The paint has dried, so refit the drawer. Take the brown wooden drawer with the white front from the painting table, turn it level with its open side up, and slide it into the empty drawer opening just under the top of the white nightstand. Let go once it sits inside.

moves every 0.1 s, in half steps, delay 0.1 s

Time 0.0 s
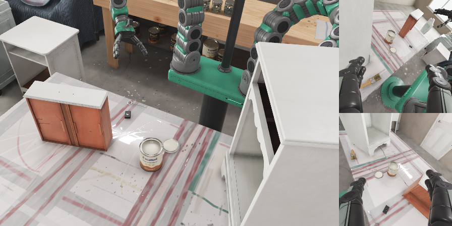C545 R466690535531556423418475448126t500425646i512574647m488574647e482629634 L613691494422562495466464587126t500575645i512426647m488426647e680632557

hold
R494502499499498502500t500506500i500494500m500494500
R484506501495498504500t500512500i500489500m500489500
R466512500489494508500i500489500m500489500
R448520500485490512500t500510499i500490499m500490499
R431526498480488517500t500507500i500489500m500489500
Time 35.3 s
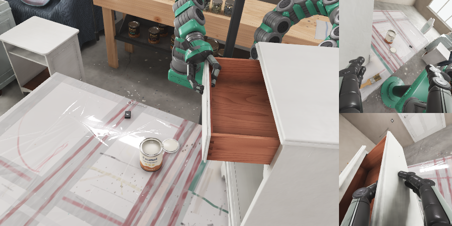C545 R538644429523539411421562507019t500484645i512513646m488527647e537622553 L613691493422562495466464587126t500575645i512426647m488426647e680632557

R572492496m500460483
R560492497m500464486
R541492499
R525492499m500463485
R512494499497498494500m500465486
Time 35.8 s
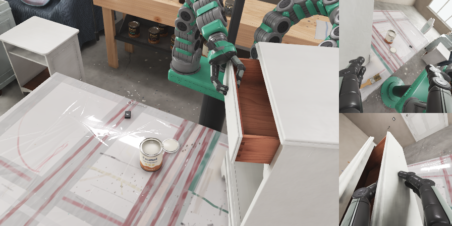C545 R555643429522539411421561507019t500484645i512513646m488528647e548623553 L613691493422562495466464587126t500575645i512426647m488426647e680632557

Rm500463485
Rm500460483
Rm500462485
hold
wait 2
R503492499497500492500
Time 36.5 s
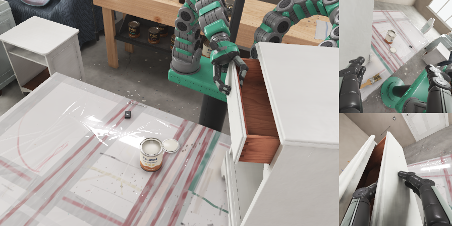C545 R556643429522539411421561507019t500484645i512513646m488528647e548624553 L613691493422562495466464587126t500575645i512426647m488426647e680632557

hold
Rm500461484
hold
Rm500462484
R501496498500500500500t500514494i500496499m500480495
Rt500499500i500499500m500499500
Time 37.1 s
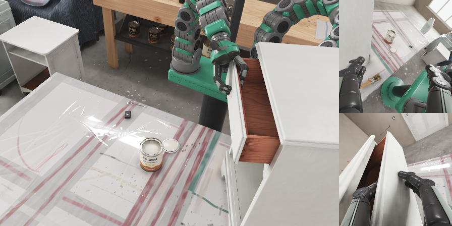C545 R556642428522540411420560507019t500484645i512513646m488527647e548624553 L613691493422562495466464587126t500575645i512426647m488426647e680632557

Ri500501500m500501500
Rt500498500i500502500m500502500
Rt500499500i500502500m500502500
Rt500498500i500503500m500502500
Rt500490500i500513500m500508499
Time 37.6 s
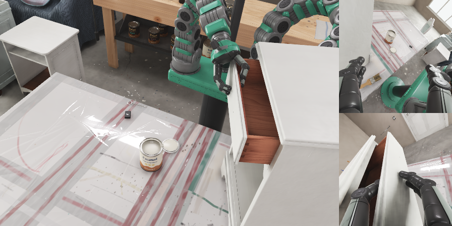C545 R556642428522540411421560507025t500481645i512515647m488530648e548624553 L613691493422562495466464587126t500575645i512426647m488426647e680632557

Rt500483499i500517500m500511499
Rt500485500i500515500m500508499
Rt500492500m500502500
Rt500499501m500498500
Rt500501500m500496500
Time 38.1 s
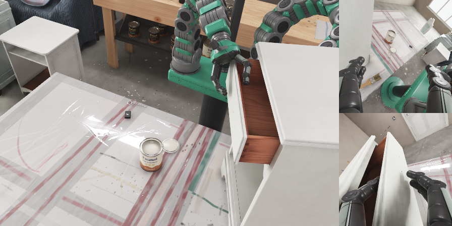C545 R556642428522539411421561507053t500465645i512532647m488538647e548624553 L613691493422562495466464587126t500575645i512426647m488426647e680632557

R500496500m500495500
R497486501
R494472499
R488460498499500497500
R473460495497498492500
R458470490495494484500
